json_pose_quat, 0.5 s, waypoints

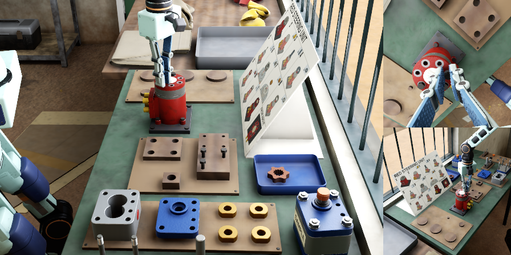R 465 27 970, 0 1 -100, -76 -65 -1, 12. Base. Camera 314 -1095 1527, 16 83 -53, 98 -21 -2
{"arm": {"position": [0.465, 0.027, 0.970], "rotation": [0.005, -0.908, 0.419, 0.004], "gripper": 0.012}, "base": [0.000, 0.000, 0.000]}

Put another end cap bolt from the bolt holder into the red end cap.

{"arm": {"position": [0.459, 0.028, 0.967], "rotation": [0.001, -0.567, 0.824, 0.004], "gripper": 0.007}}
